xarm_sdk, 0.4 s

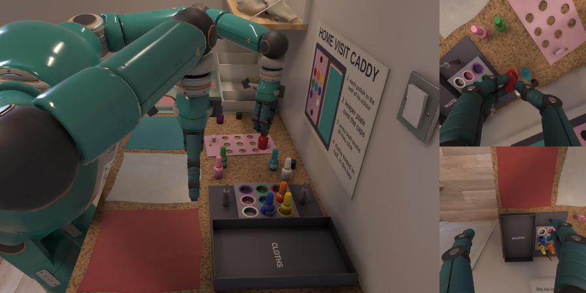R 353 -263 1051, 0 0 -100, 0 100 0, 126, tips 0 -75 146, 12 74 147, -12 74 147. L 558 86 943, 0 0 -100, 62 79 0, 8, tips 0 11 146, 12 -14 147, -12 -14 147. Base. Camera 354 -786 1411, 7 85 -52, 100 -7 3
right.set_servo_cartesian([353.2, -262.8, 1050.9, -179.8, 0.1, -180.0])
right.set_gripper_position(850)
right.move_thumb(0.0, -74.9, 145.6)
right.move_index(11.5, 73.6, 146.7)
right.move_middle(-11.5, 73.6, 146.7)
left.set_servo_cartesian([558.3, 86.0, 943.4, -180.0, 0.1, 141.8])
left.set_gripper_position(52)
left.move_thumb(0.0, 10.9, 145.7)
left.move_index(11.5, -13.8, 146.9)
left.move_middle(-11.5, -13.8, 146.9)
base.move(0.0, 0.0, 0.0)

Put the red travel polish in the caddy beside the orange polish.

right.set_servo_cartesian([353.1, -262.8, 1051.0, -179.8, 0.2, -180.0])
left.set_servo_cartesian([583.0, 12.3, 943.0, -180.3, 0.0, 136.5])
left.set_gripper_position(0)
left.move_thumb(0.0, 2.2, 142.3)
left.move_index(11.5, -5.9, 144.1)
left.move_middle(-11.5, -8.3, 145.1)
base.move(-0.1, 0.1, 0.0)
